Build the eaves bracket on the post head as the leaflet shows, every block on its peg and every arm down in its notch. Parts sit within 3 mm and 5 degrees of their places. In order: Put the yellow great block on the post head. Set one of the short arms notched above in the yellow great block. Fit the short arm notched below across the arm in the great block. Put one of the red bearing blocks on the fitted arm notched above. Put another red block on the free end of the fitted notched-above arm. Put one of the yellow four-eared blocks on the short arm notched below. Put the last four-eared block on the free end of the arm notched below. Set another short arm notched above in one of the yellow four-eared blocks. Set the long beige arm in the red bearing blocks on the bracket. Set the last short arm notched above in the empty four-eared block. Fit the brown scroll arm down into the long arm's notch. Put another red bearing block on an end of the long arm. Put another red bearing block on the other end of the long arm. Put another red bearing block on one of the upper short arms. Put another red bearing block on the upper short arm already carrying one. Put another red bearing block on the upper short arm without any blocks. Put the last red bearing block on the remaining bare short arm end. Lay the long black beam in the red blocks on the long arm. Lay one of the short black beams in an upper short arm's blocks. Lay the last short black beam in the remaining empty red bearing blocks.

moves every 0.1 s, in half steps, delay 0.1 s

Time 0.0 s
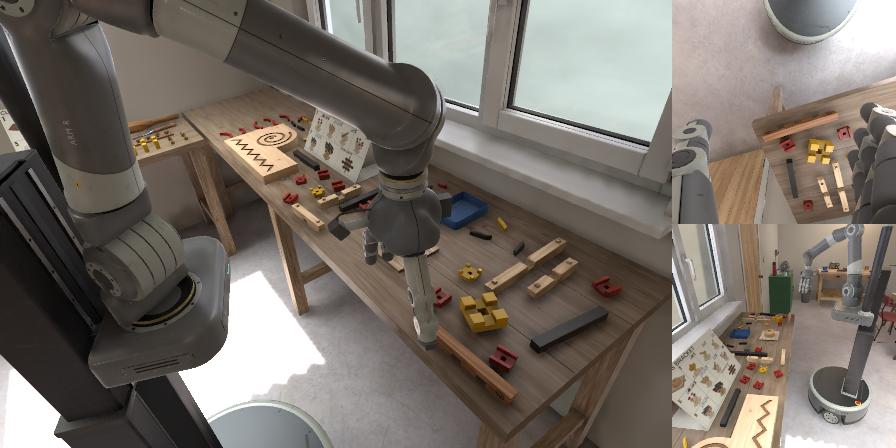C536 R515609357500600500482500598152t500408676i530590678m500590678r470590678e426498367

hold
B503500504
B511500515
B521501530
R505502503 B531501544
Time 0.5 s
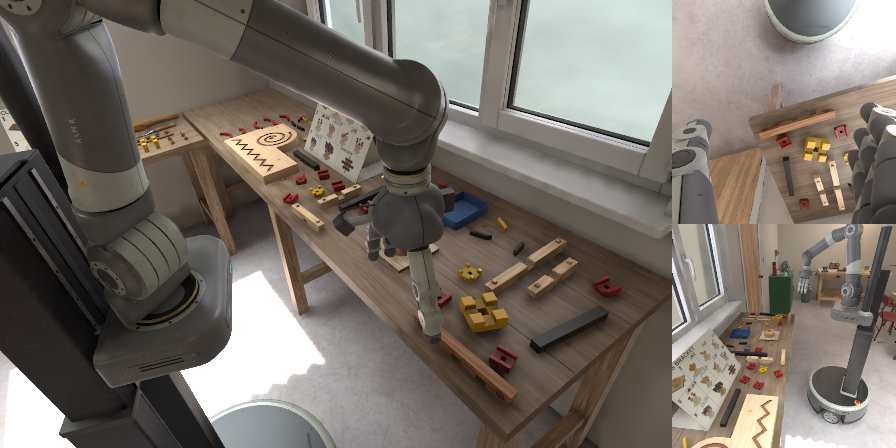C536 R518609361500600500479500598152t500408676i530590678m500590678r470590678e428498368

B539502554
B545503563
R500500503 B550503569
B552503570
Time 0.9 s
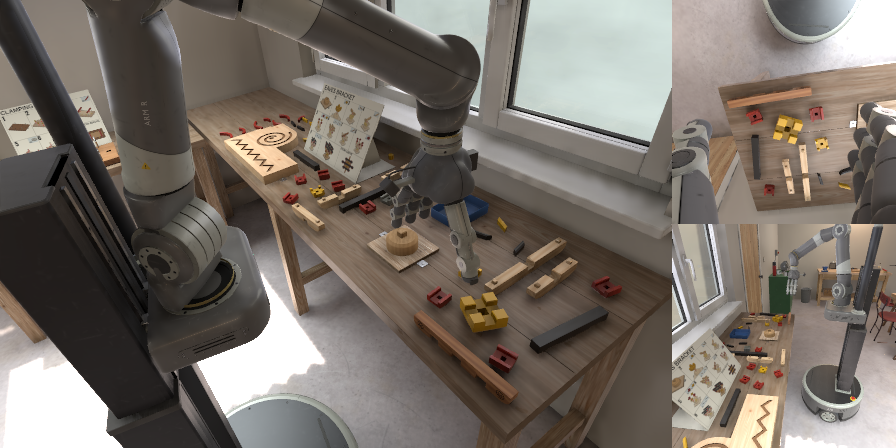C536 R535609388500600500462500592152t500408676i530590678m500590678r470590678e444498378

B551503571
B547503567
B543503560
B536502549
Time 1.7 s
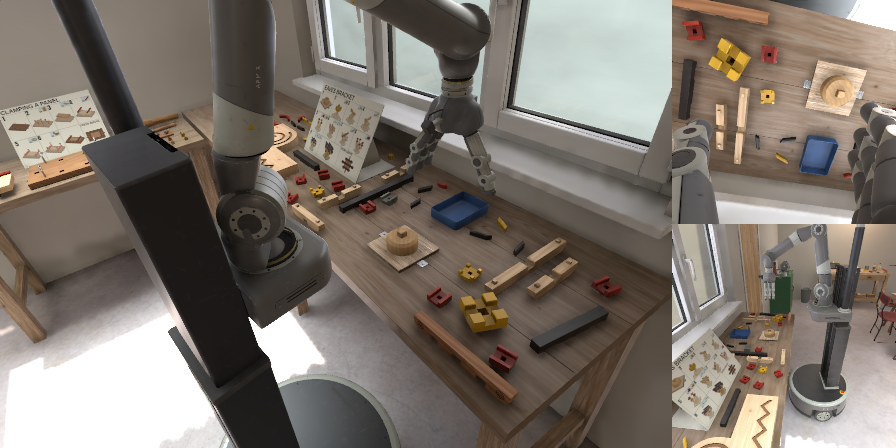C536 R553609441500600500436500576152t500408676i530590678m500590678r470590678e471498406

hold
hold
R501498502t500501500i500499500m500499500r500499500
R502490495500506500500t500509500i500491500m500491500r500491500
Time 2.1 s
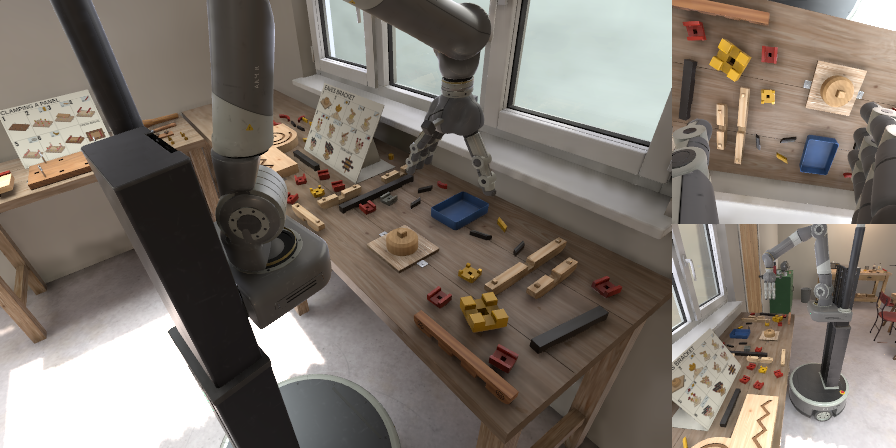C536 R553609440500600500436500577152t500408676i530590678m500590678r470590678e471498405

R504484489500516500500t500512500i500488500m500488500r500488500
R506496481500532500500t500511499i500489499m500489499r500489499
R509512473500544500500t500508499i500490499m500490499r500490499
R512528465500554500500t500507500i500489500m500489500r500489500
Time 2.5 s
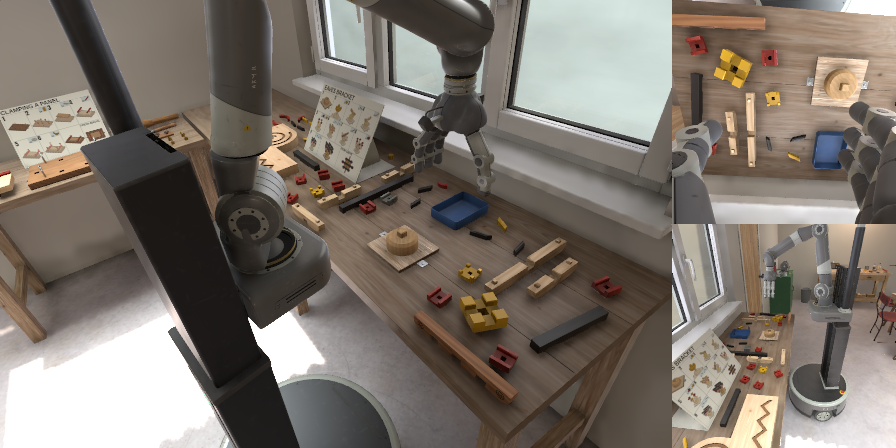C536 R554608437500600500450500587134t500420676i530577678m500577678r470577678e470498405

R514538462500560500500t500506500i500488500m500488500r500488500
R514546462500562500500t500507500i500489500m500489500r500489500
R514550462500562500500t500507499i500495500m500495500r500495500
R512552462500560500500t500508499i500497500m500497500r500497500
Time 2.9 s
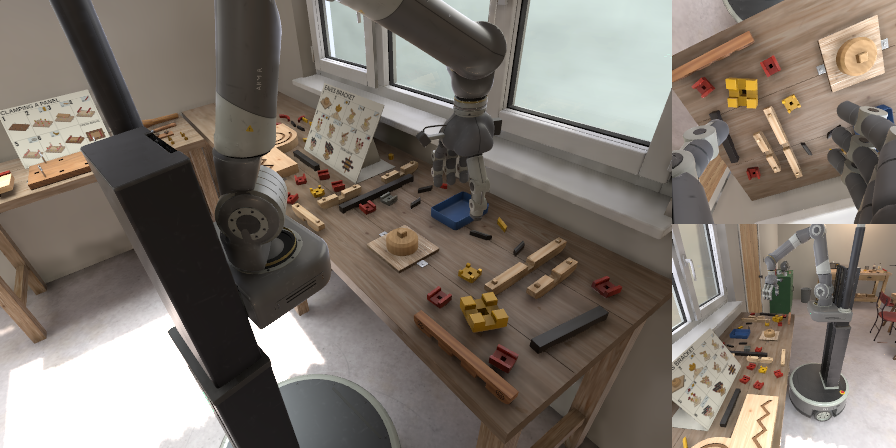C536 R557617429500600500494500600113t500427676i530563678m500563678r470563678e474499404

R512552461500560500500t500504500i500499500
R513556460501562497500t500503501i500495500m500495500r500495500
R514560462501562497500t500501500i500499500m500499500r500499500
R514562462500560500500t500505500i500497500m500498500r500498500
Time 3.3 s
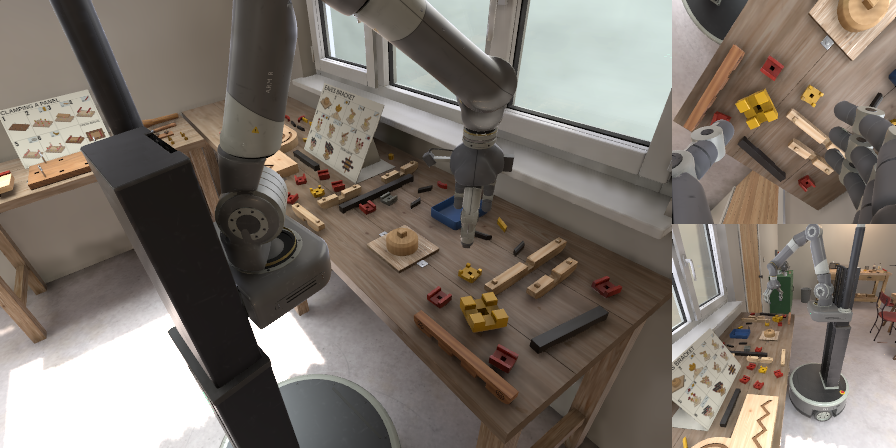C536 R560631419500600501546499589104t500433676i530560678m500560678r470560678e484501404

R512562462500560500500t500504499i500501500m500501500r500501500
R512566462499562498500m500501500r500501500
R512568462499562498500t500501500
R512574462499560498500i500501500m500501500r500501500
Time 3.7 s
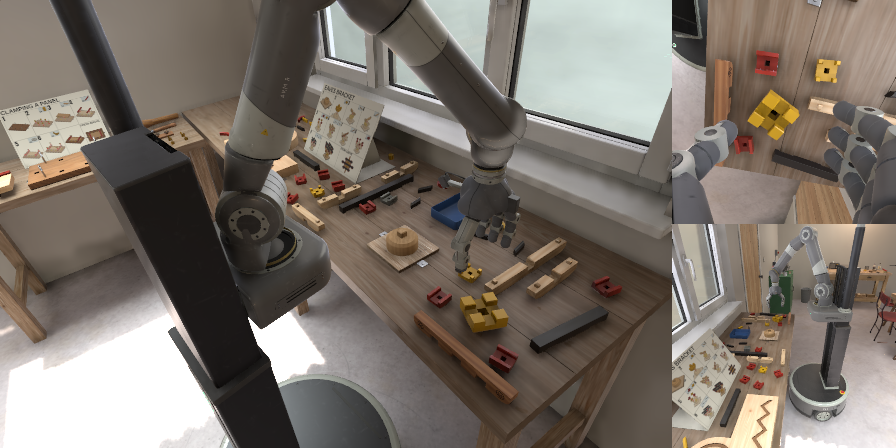C536 R563644412500600501578500563101t500436676i530561678m500561678r470561678e492504404

R514578462499560498500
R512582462499556498500
R511580468501548497500
R506564481501532497500
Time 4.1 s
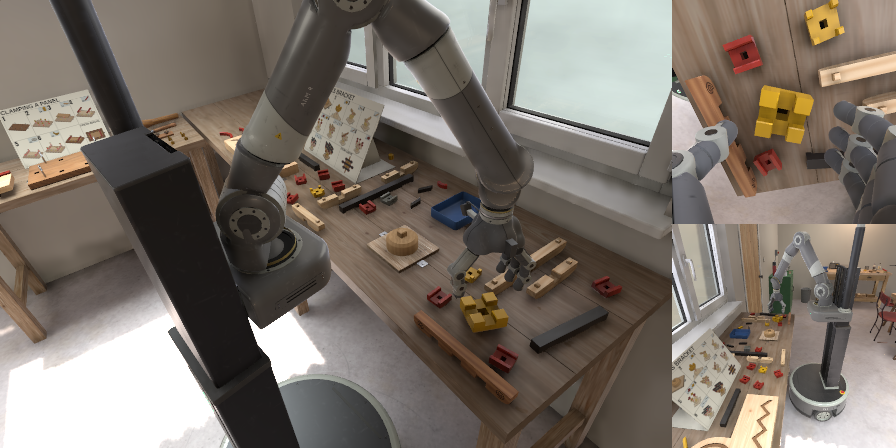C536 R566661403500600500597500523102t500436676i530561678m500561678r470561678e505512404

R503544492499516498500
R501522497499506498500
hold
hold
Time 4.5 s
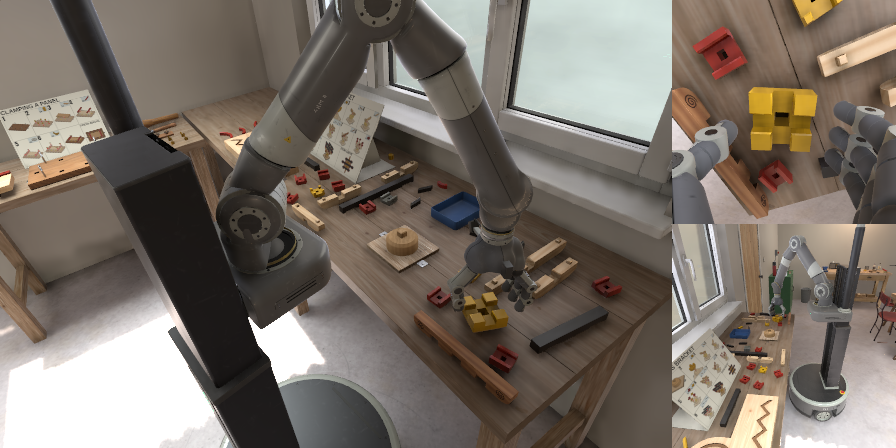C536 R567669401501600500599499511102t500436676i530561678m500561678r470561678e513517405

hold
R498518501t500505500i500496500m500496500r500496500
R496536502t500506500i500495500m500495500r500495500
R496542502t500505500i500495500m500495500r500495500
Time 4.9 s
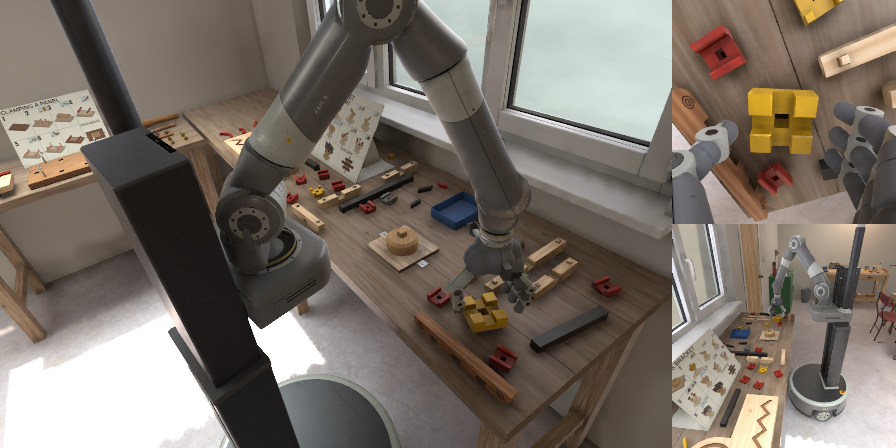C536 R566672402501600500599499511098t500438676i530560678m500560678r470560678e513518405

R499536503i500495500m500495500r500495500
R500526500t500502500i500495500m500495500r500495500
R500516500i500495500m500495500r500495500
R500510500t500503500i500495500m500495500r500495500
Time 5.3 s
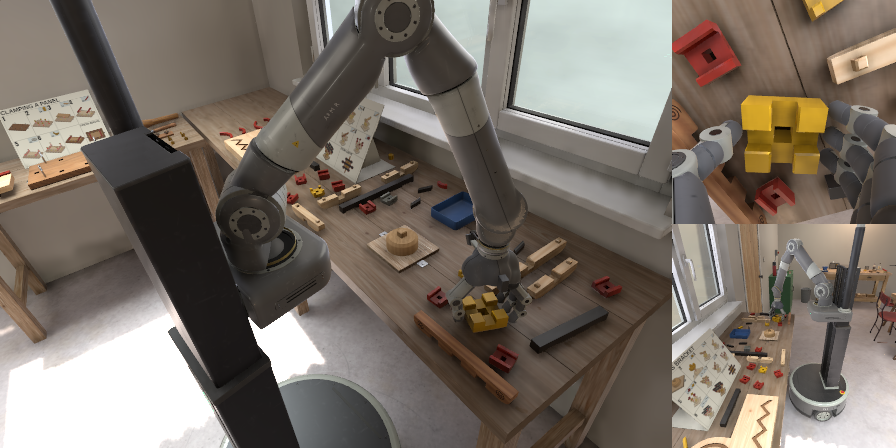C536 R566679402501600500599499511089t500442676i530554678m500554678r470554678e519522405

R500506500t500504500i500495500m500495500r500495500
Rt500505500i500495500m500495500r500495500
Rt500505500i500495500m500495500r500495500
Rt500505500i500495500m500495500r500495500
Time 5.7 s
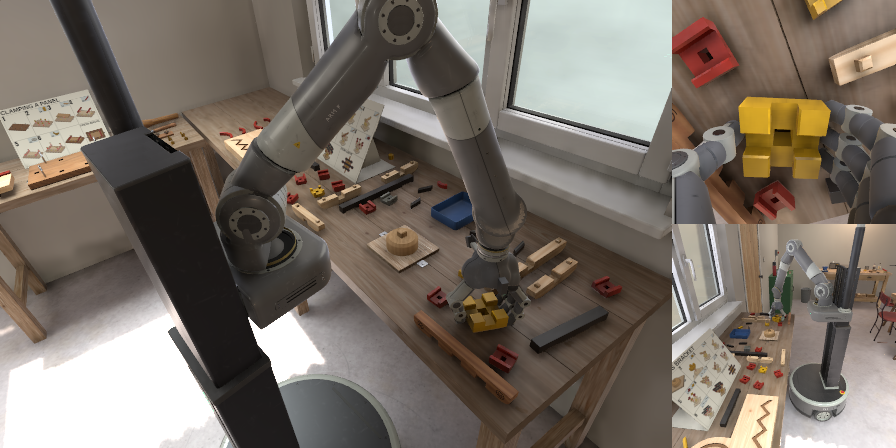C536 R566680402501600500599499511079t500445676i530548678m500548678r470548678e520523405

Rt500505500i500495500m500495500r500495500
Rt500501500i500499500m500499500r500499500
Rt500509500i500496500m500496500r500496500
Rt500519498i500492499m500492499r500492499
Rt500526495i500488498m500488498r500488498
Ri500488498m500488498r500488498
Rt500525495i500486498m500486498r500486498
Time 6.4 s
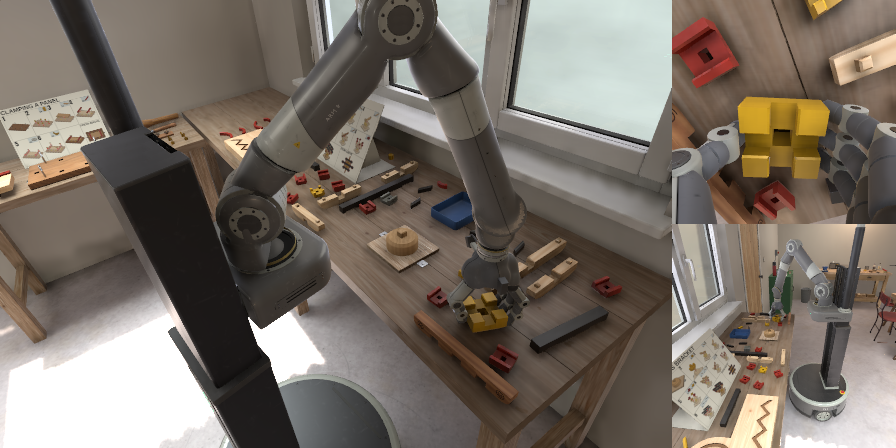C536 R566680402501600500599499511072t500450676i530545678m500545678r470545678e520523405

Ri500485498m500485498r500485498
R500498500t500524496
R500494500
R500490500
R500480500
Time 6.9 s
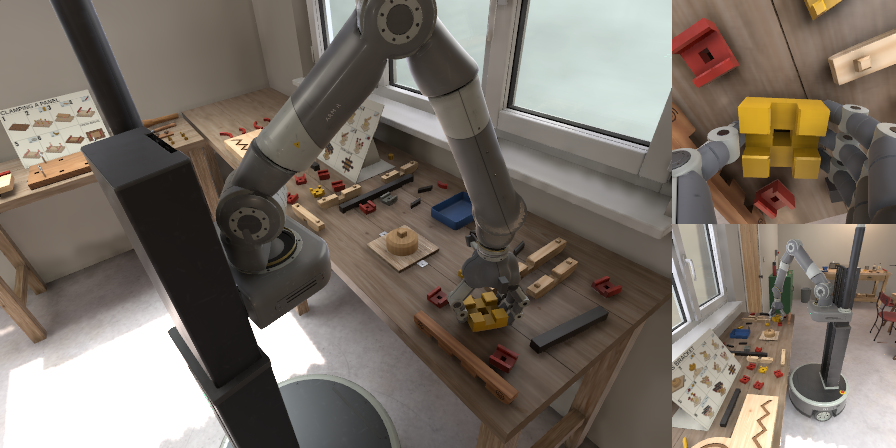C536 R566680402501600500599499511072t500450676i530545678m500545678r470545678e519523405

R499470503
R492458515500498500500
R484450530500494500500
R472448552500490500500
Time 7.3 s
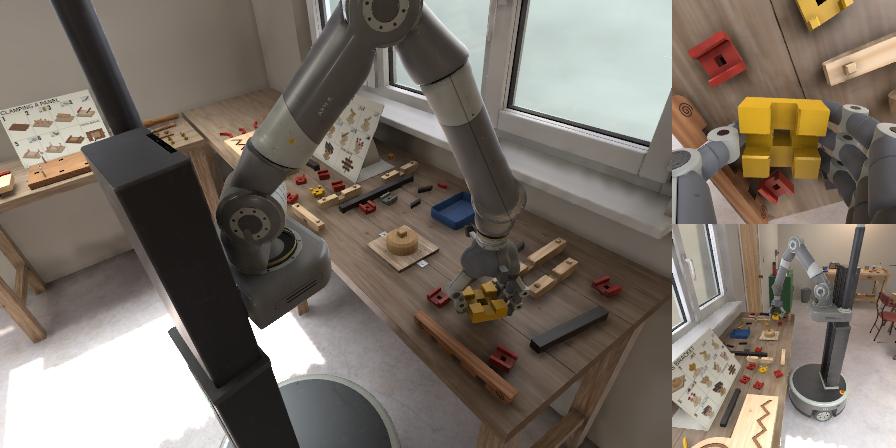C536 R565672404501600500599499513072t500450676i530545678m500545678r470545678e515519405

R464452570500488500500
R458460581500486500500
R456466587501484502500
R456472587499484503500
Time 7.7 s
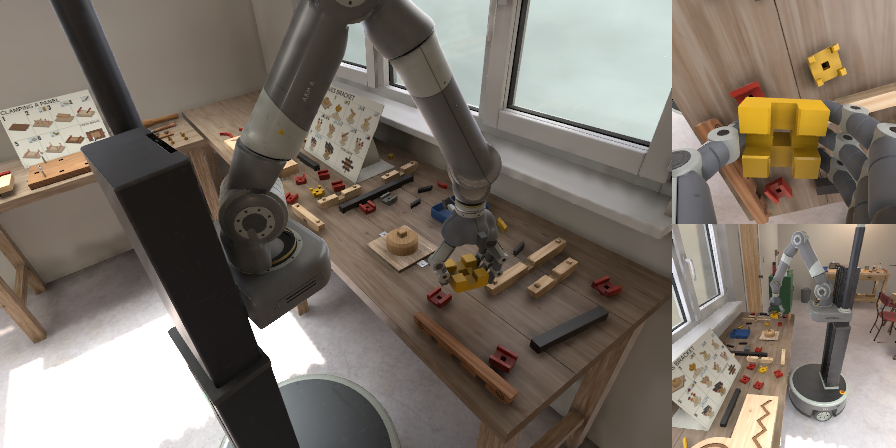C536 R557662420502600501597498522072t500450676i530545678m500545678r470545678e503511411

R456474587500484500500
R454478590500484500500
R454482590501484502500
R456488590501484502500
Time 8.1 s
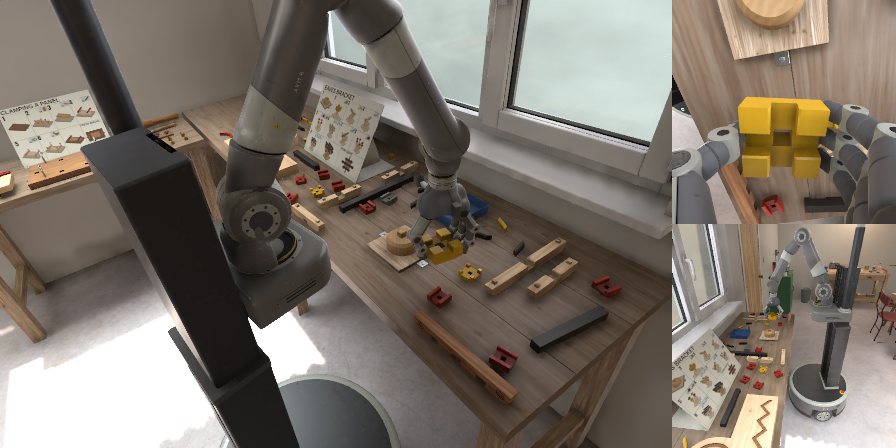C536 R547657439502600500594498534072t500450676i530545678m500545678r470545678e494507418

R456490590500484500500
R454496590500484500500
R454502590503484501500
R458512582503486501500
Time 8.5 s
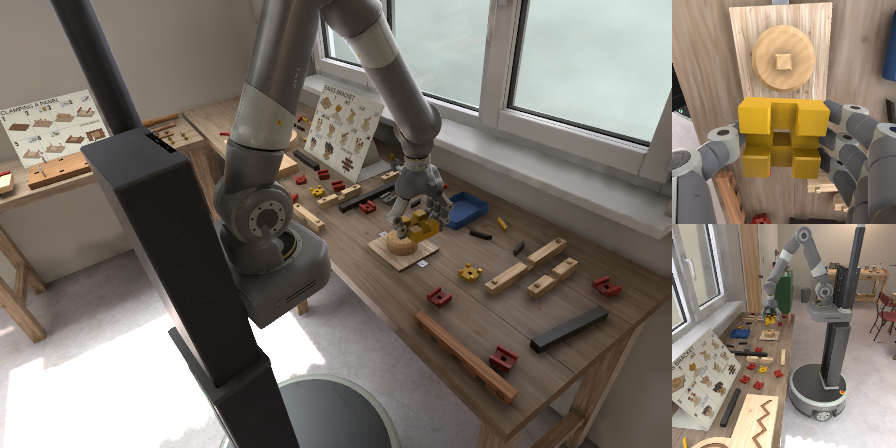C536 R537656459502600500589498545072t500450676i530545678m500545678r470545678e489506425

R464520572500488500500
R475526548500492500500
R488526524
R498516505503498501500
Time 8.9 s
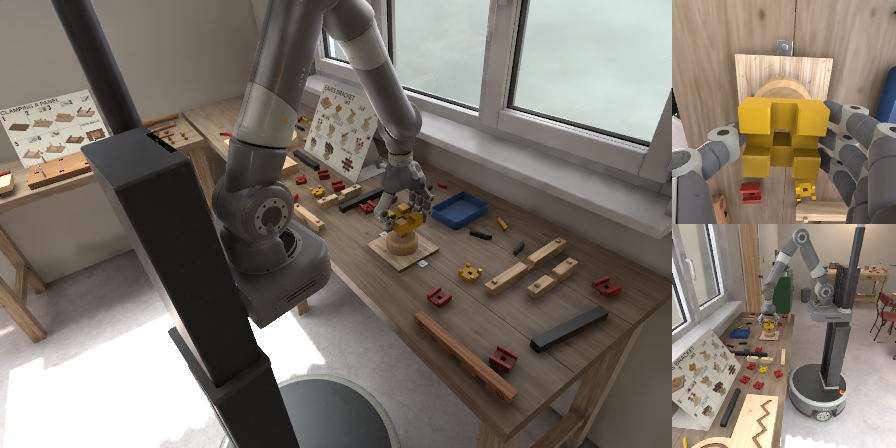C536 R530660473501600500585499552072t500450676i530545678m500545678r470545678e489509433

R500504500
hold
hold
hold
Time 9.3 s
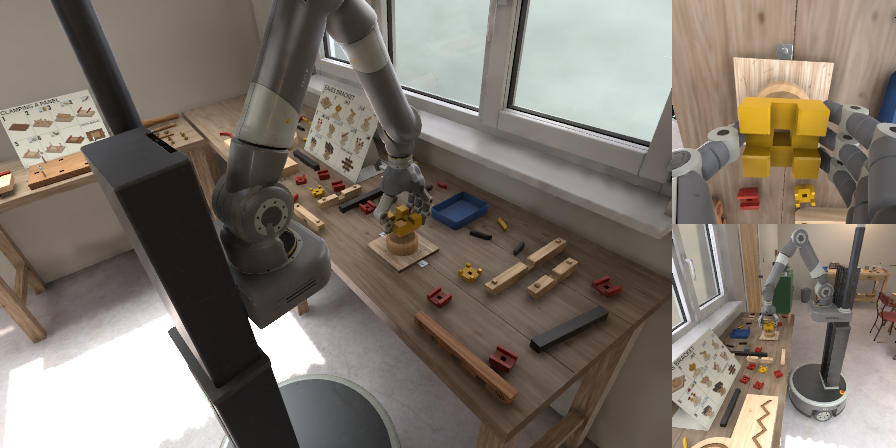C536 R530662473501600501585499553072t500450676i530545678m500545678r470545678e490510434

hold
hold
R502498499
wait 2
R500500500
hold
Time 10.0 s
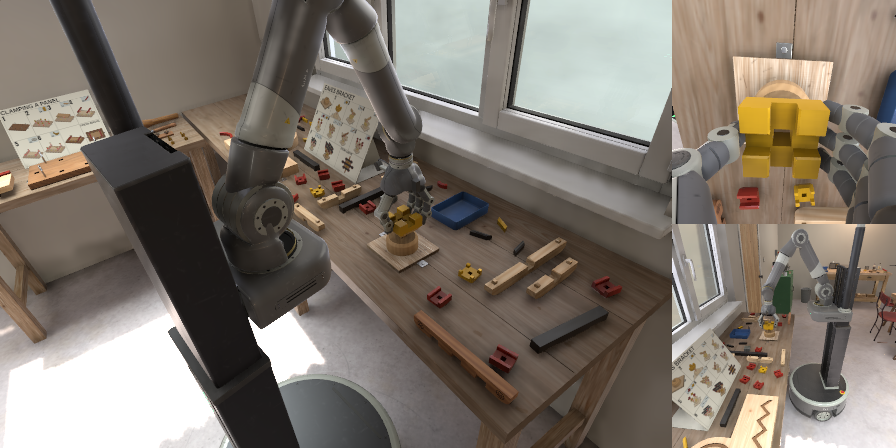C536 R530662473501600501585498553072t500450676i530545678m500545678r470545678e490510434

hold
R498502501499500498500
R498504501
R497504499
R499506498
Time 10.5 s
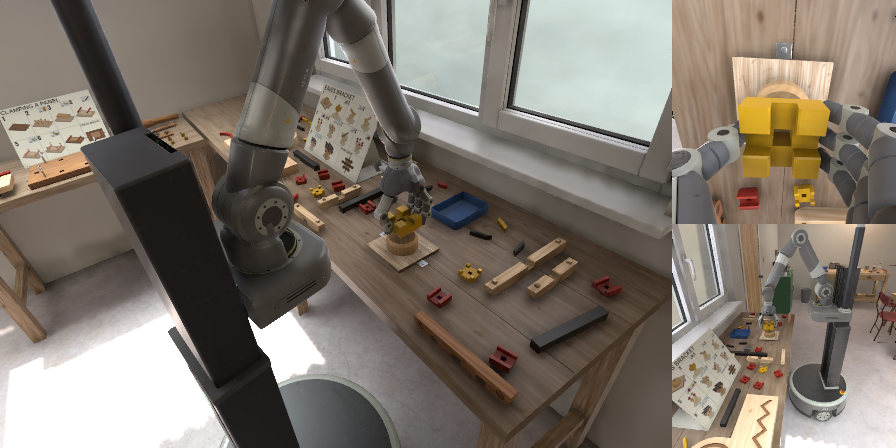C536 R530662473502600501585498553072t500450676i530545678m500545678r470545678e490510435

R500508500
R500510500
R500512500
R500512500
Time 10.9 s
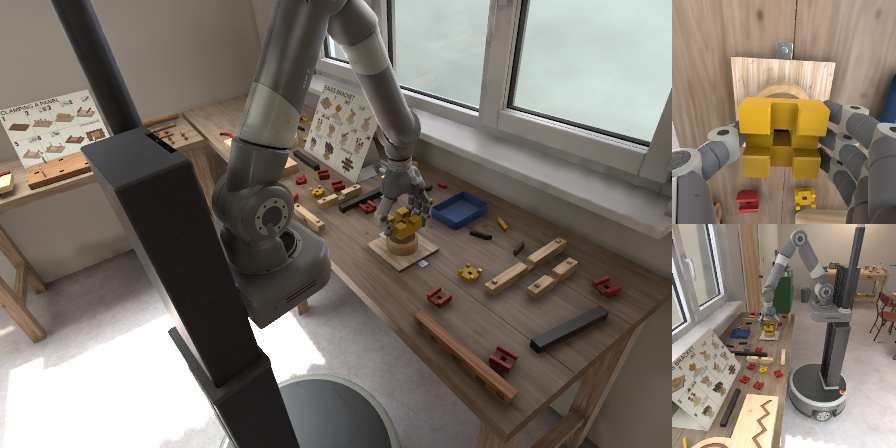C536 R530664473502600501585498553072t500450676i530545678m500545678r470545678e491511436

R500512500
R500512500
R500512500
R500508500
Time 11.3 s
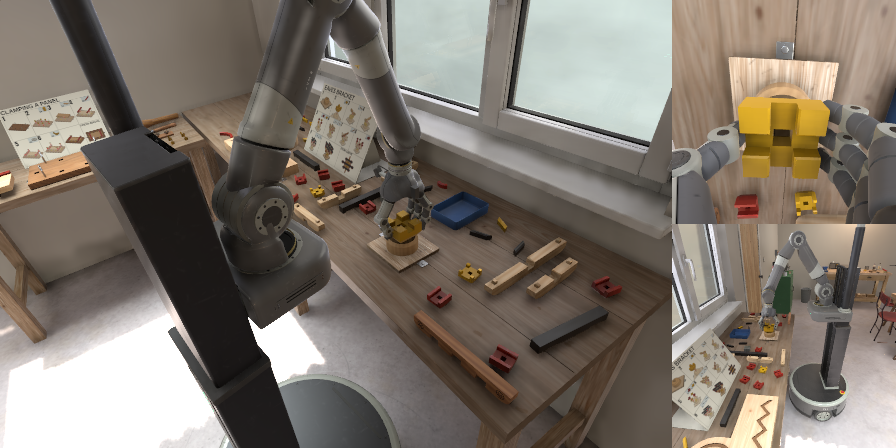C536 R530667473502600501585498553072t500450676i530545678m500545678r470545678e493513437

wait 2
Rt500518498i500489499m500489499r500489499
Rt500506500i500496500m500496500r500496500
Rt500499500i500501500m500501500r500501500
R500498500t500498500i500502500m500502500r500502500
R500496500t500497500i500503500m500503500r500503500
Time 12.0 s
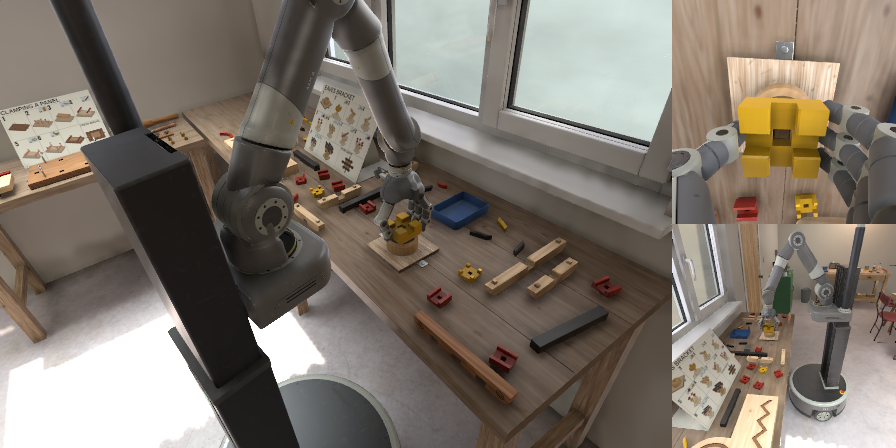C536 R530668473502600501585498553075t500448676i530546678m500546678r470546678e493513438

R500492500t500496500i500504500m500504500r500504500
R500482500t500488500i500513500m500513500r500513500
R500474500i500513500m500513500r500513500
R500466500t500492500
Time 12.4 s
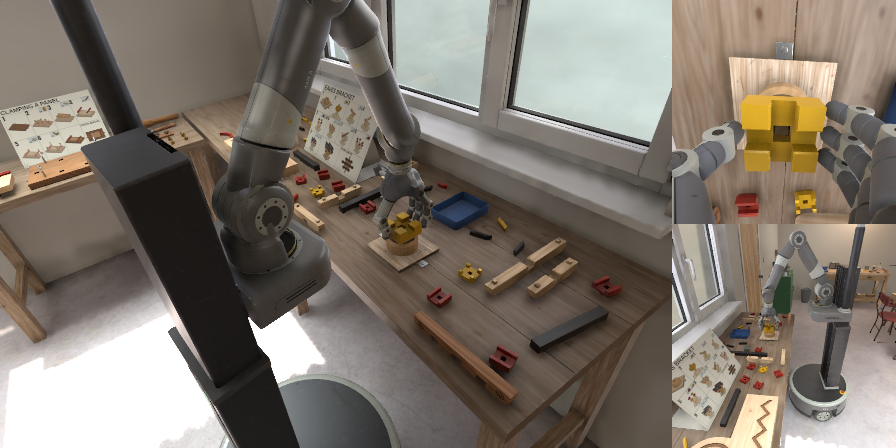C536 R530665473502600501585498553090t500441676i530554678m500555679r470555679e492512437

R500464500t500497500
R500464500
R500468500
R500480500
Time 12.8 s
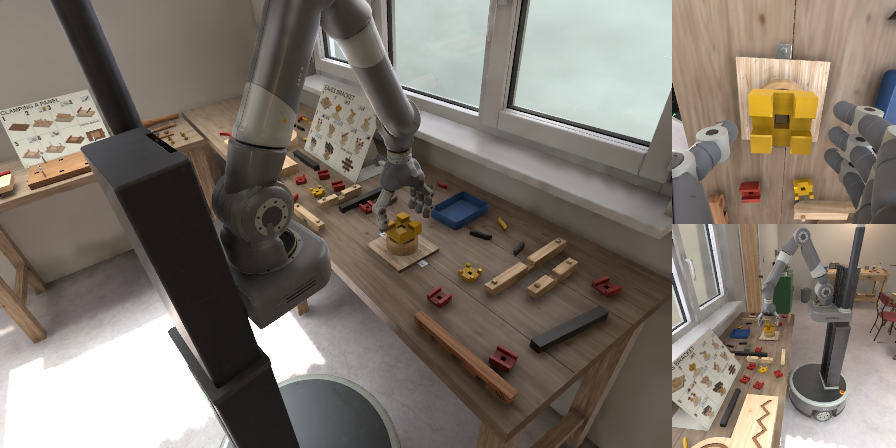C536 R530657473502600501585498553101t500436676i530561678m500561678r470561678e487508433

hold
hold
hold
hold
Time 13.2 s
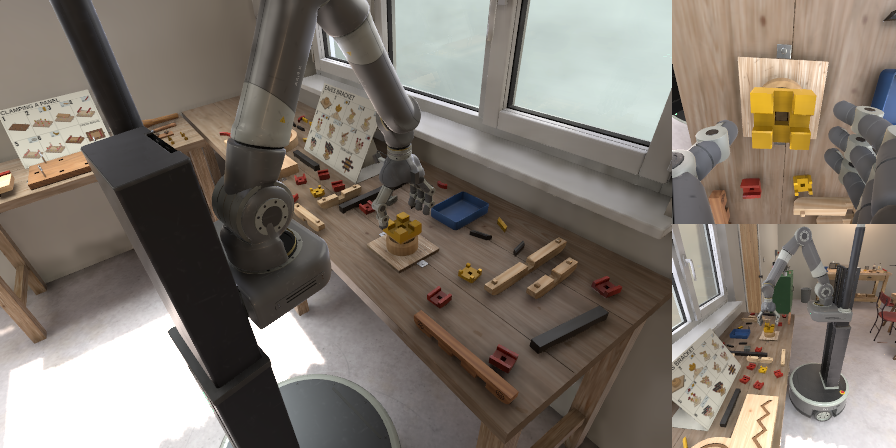C536 R530656473502600501585498553102t500436676i530561678m500561678r470561678e486507431

R495486507500496500500t500511500i500492500m500492500r500492500
R486472516499490498500t500515500i500489500m500489500r500489500
R469470536497476499500t500513500i500488500m500489500r500489500
R452476556496464497500t500507500i500488500m500488500r500488500
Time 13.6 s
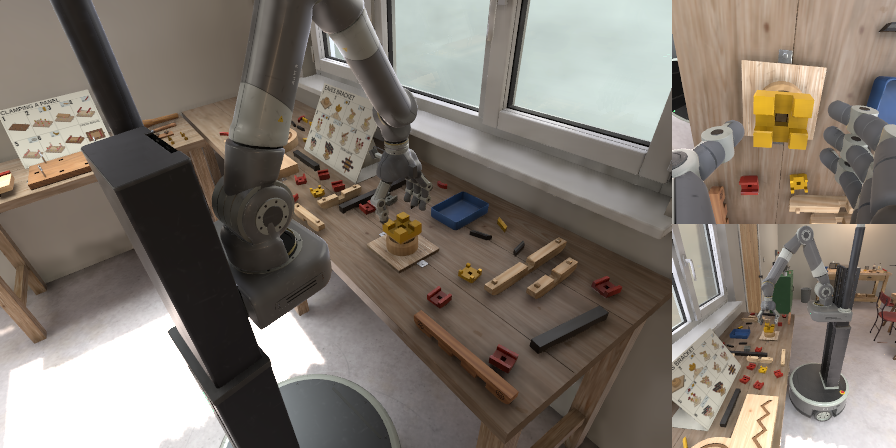C536 R528652475502600501582498558084t500446676i530553678m500553678r470553678e484506430

R444484571496454496500i500488500m500488500r500488500
R436492577497450495500t500508500i500488500m500488500r500488500
R434500578498448496500t500511500i500495500m500490500r500489500
R434504578498448496500t500512500i500495500m500495500r500495500
